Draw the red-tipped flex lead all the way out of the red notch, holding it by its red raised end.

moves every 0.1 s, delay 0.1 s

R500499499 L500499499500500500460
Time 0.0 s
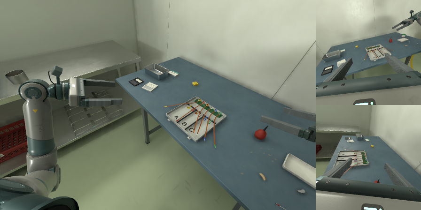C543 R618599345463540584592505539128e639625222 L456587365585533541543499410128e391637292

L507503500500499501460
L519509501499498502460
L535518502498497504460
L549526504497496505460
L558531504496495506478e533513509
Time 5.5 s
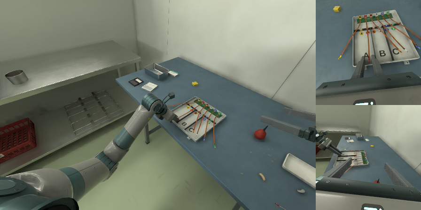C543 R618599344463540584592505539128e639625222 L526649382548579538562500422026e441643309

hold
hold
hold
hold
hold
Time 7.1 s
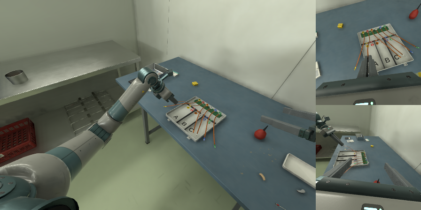C543 R618599344463540584592505539128e639625222 L524628397558576528544499410004e431623331

L477541520508511483500
L481545513507507484500
L487542508506504487500e486526469
L492534505505502490500e494521475
L496526503503501493500e499515482
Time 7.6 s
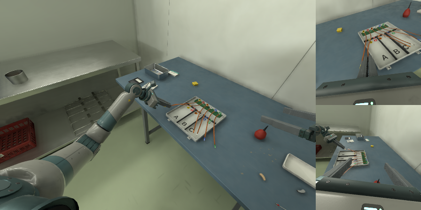C543 R618599344463540584592505539128e639625222 L518644402575561526533500406004e421632319

R499499499 L497516501e501509490
L498507500501500498500
hold
L499500499
hold
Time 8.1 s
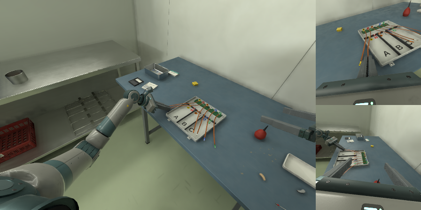C543 R618599344463540584592505539128e639625222 L517648403577557527532500405004e421635316

hold
hold
hold
L501499499
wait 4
L499498499500500500511
hold
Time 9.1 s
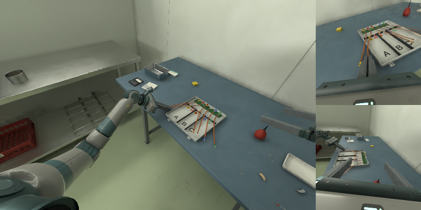C543 R618599344463540584592505539128e639625222 L517649403577558527532500405004e422635316

hold
hold
L497495498
L492486497
L483473494
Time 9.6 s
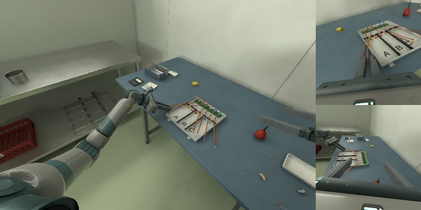C543 R618599344463540584592505539128e639625222 L517648403577558527532500405015e421634316

L473459491
L464449488
L459444486
L461448486e470483504
L468459488
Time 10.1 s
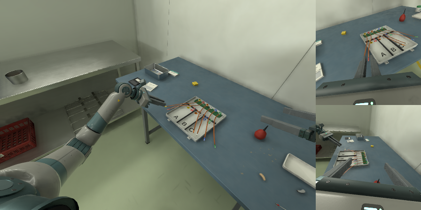C543 R618599344463540584592505539128e639625222 L506631399577558527533500406015e409629318

L478473491
L488485495
hold
hold
hold
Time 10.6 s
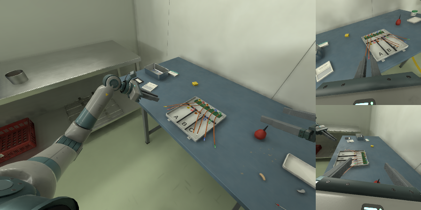C543 R618599344463540584592505539128e639625222 L499622396577558527533500405015e405626318

hold
L499499499
hold
hold
hold
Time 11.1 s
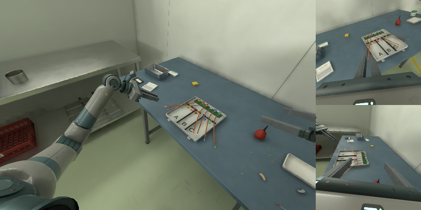C543 R618599344463540584592505539128e639625222 L499622396577558527532500405015e405626318

hold
hold
hold
hold
hold
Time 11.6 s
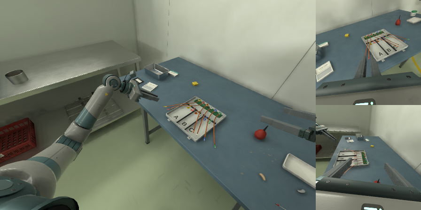C543 R618599344463540584592505539128e639625222 L499622396577558527532500405015e405626318

done
